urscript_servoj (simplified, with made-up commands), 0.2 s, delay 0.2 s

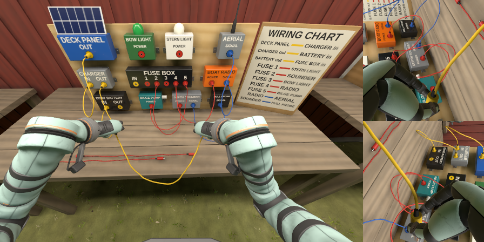R joints 43 12 -20 138 69 -142 23, 448 -86 226, 60 -29 -74, 43 90 -1, 4, tips 15 28 104, 15 51 105, 6 38 53. L joints 32 45 -5 140 76 -114 14, 459 234 218, 56 37 -74, -53 84 2, 4, tips 14 -28 104, 14 -50 105, 6 -38 53. Torso joints 233. Base. Head 0 36. Camera 152 0 561, 72 0 -70, 0 -100 0
right: servoj([0.7495, 0.2139, -0.3498, 2.4020, 1.2088, -2.4710, 0.3959])
right: rq_move(244)
right: set_thumb([0.015, 0.028, 0.104])
right: set_index([0.015, 0.051, 0.105])
right: set_middle([0.006, 0.038, 0.053])
left: servoj([0.5526, 0.7889, -0.0887, 2.4520, 1.3309, -1.9819, 0.2383])
left: rq_move(243)
left: set_thumb([0.014, -0.028, 0.104])
left: set_index([0.014, -0.050, 0.105])
left: set_middle([0.006, -0.038, 0.053])
set_torso([0.233])
set_base([0.000, 0.000, 0.0000])
set_head([-0.0024, 0.6307])

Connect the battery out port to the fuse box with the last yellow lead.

right: servoj([0.7477, 0.2157, -0.3479, 2.4040, 1.2095, -2.4698, 0.3947])
right: rq_move(255)
right: set_thumb([0.016, 0.044, 0.098])
right: set_index([0.016, 0.036, 0.099])
left: servoj([0.5561, 0.7891, -0.0923, 2.4544, 1.3318, -1.9864, 0.2446])
left: rq_move(255)
left: set_thumb([0.016, -0.043, 0.099])
left: set_index([0.016, -0.035, 0.099])
set_base([0.039, 0.112, -0.0005])
set_head([-0.0046, 0.6284])
